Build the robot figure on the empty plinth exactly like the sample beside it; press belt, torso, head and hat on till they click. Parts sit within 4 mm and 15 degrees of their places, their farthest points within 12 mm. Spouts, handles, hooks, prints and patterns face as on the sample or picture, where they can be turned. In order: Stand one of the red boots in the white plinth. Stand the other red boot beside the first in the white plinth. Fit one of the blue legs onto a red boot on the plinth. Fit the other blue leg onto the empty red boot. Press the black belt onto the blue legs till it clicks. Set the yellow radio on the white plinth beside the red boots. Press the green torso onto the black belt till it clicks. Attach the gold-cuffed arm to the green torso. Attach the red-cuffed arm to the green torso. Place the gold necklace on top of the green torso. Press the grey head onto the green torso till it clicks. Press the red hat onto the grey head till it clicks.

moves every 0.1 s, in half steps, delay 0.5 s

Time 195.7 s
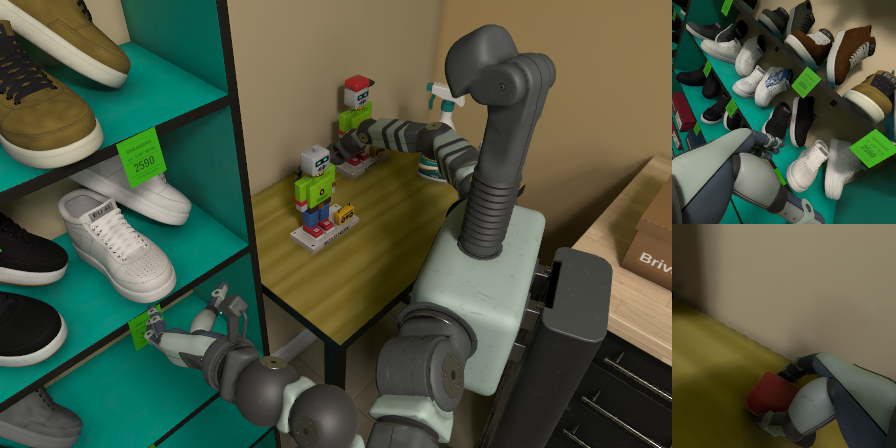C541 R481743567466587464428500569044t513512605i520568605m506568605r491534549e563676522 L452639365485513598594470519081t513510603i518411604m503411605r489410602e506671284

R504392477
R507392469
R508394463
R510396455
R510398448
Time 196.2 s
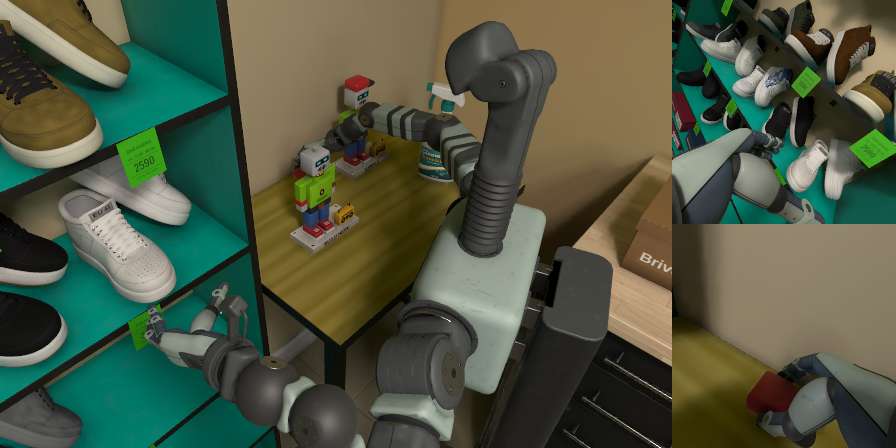C541 R482723566466587464428500569044t513512605i520568605m506568605r491536547e569667523 L452639365485513598594470519081t513510603i518411604m503411605r489410602e506671284

R512406440e517482498
R512410433
R514416425
R515422419
R516434414
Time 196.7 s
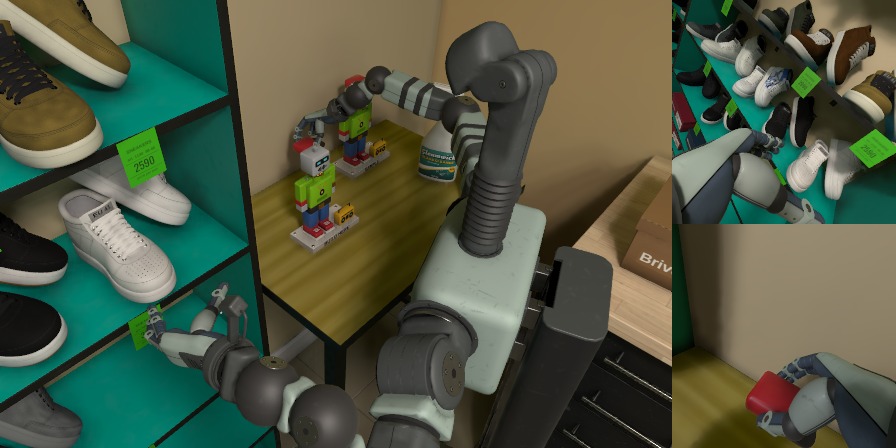C541 R483698557466587464428500569044t513512605i520568605m506568605r491536547e577658524 L452639365485513598594470519081t513510603i518411604m503411605r489410602e506671284

R515444411500502500500
R517464417e515476495
R514486429e519480495
R511502446e514490496
R508512467
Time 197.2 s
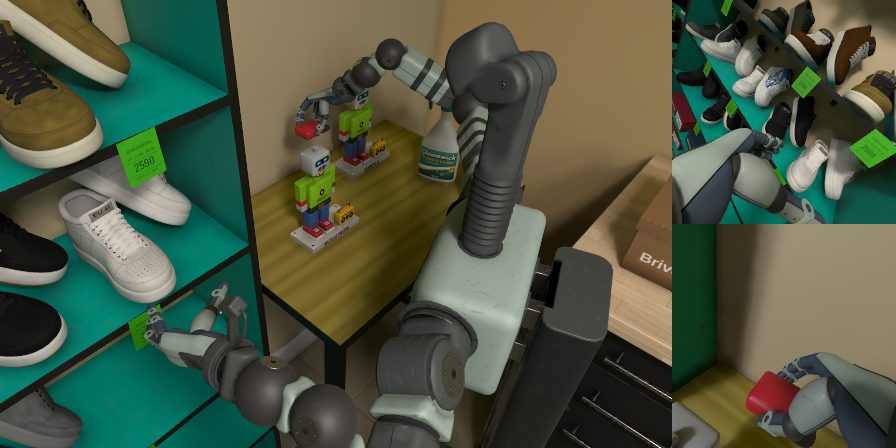C541 R486676538465587464428500569044t513512605i520568605m506568605r491536547e581653523 L452639365485513598594470519081t513510603i518411604m503411605r489410602e506671284

R504510486
R502506497
hold
hold
hold
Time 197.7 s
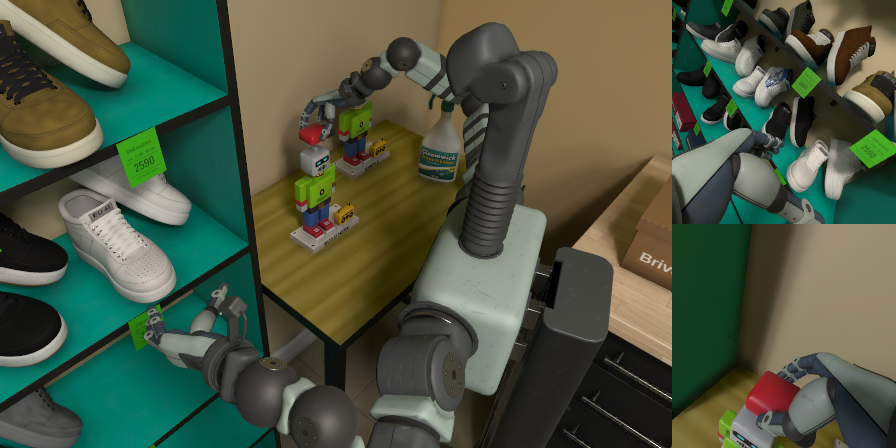C541 R489671520465587465429500570044t513512605i520568605m506568605r491536547e585650522 L452639365485513598594470519081t513510603i518411604m503411605r489410602e506671284

hold
hold
R503500499
hold
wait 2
R503500499
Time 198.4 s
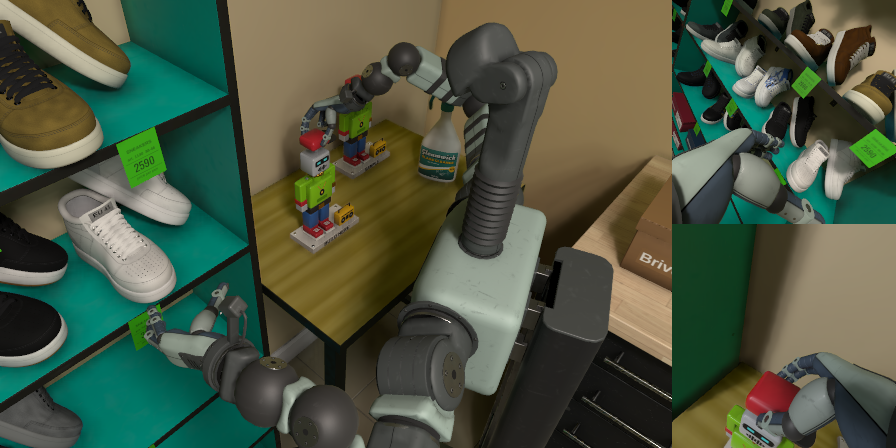C541 R489672519465587464428500570044t513512605i520568605m506568605r491536547e585650522 L452639365485513598594470519081t513510603i518411604m503411605r489410602e506671284

R504504500
R503508499
R503508499
R503508499
R503510499
R501510498
R503510499
R503508499
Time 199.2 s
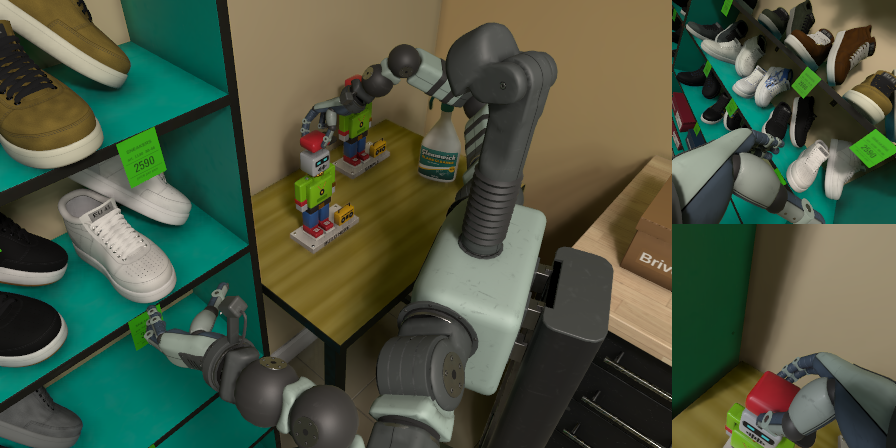C541 R490674519465587464428500570044t513512605i520568605m506568605r491536547e586651522 L452639365485513598594470519081t513510603i518411604m503411605r489410602e506671284

R503508499
R503506499
R503504499498500499500
hold
hold
